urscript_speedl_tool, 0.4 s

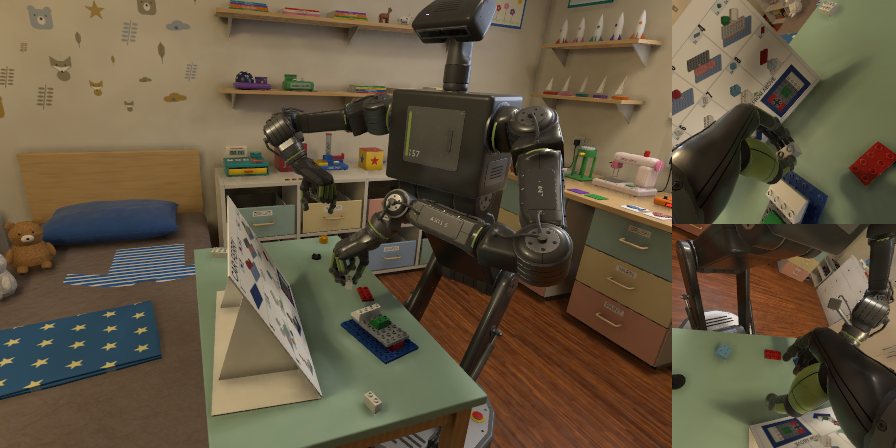R -33 338 1025, 0 100 0, 97 0 -25, 34, tips 15 13 125, 15 81 126, 6 44 75, -10 40 66, -21 39 60. L 50 460 855, 0 100 0, 100 0 -4, 10, tips 15 -34 124, 23 -59 125, 6 -59 125, -10 -43 56, -22 -42 51. Base. Camera 553, 1 35 94, 100 -4 0

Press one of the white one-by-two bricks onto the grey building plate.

speedl(in_tool([0.000, 0.001, 0.000, 0.00, 0.00, 0.00]), a=5) # right
rq_move(164) # right
set_thumb([0.000, 0.000, 0.000]) # right
set_index([0.000, 0.000, 0.000]) # right
set_middle([0.000, 0.000, 0.000]) # right
set_ring([0.000, 0.000, 0.000]) # right
set_little([0.000, 0.000, 0.000]) # right
speedl(in_tool([-0.219, 0.126, -0.012, 0.02, -0.03, -1.01]), a=5) # left
rq_move(255) # left
set_thumb([0.000, 0.000, 0.000]) # left
set_index([0.000, 0.000, 0.000]) # left
set_middle([0.000, 0.000, 0.000]) # left
set_ring([0.000, 0.000, 0.000]) # left
set_little([0.000, 0.000, 0.000]) # left
set_base([0.000, 0.000, 0.000])
